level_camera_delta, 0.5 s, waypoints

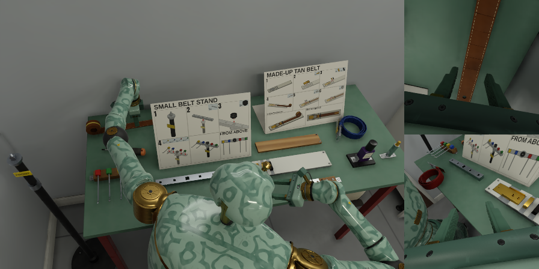R 293 1047 569, -78 53 34, 40 0 92, 52. L -286 1148 988, -1 100 -1, -23 1 97, 51. Base. Camera 1188, 2 79 62, 100 -3 0

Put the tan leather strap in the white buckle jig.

R500500500 L502531500500500500500 B500500500
